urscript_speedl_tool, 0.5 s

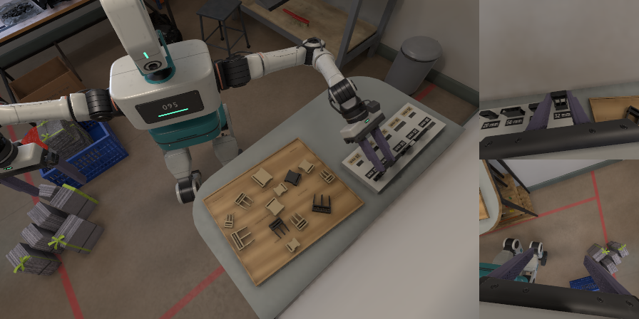R -589 601 289, 0 100 0, -97 0 -23, 128. L 372 725 373, 51 60 -61, -77 0 -64, 39. Base. Camera 833, -9 87 49, 99 11 0

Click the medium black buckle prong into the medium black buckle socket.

speedl(in_tool([0.000, 0.000, 0.000, 0.00, 0.00, 0.00]), a=5) # right
rq_move(0) # right
speedl(in_tool([-0.013, -0.002, 0.012, 0.00, 0.00, 0.00]), a=5) # left
rq_move(255) # left
set_base([0.000, 0.000, 0.000])
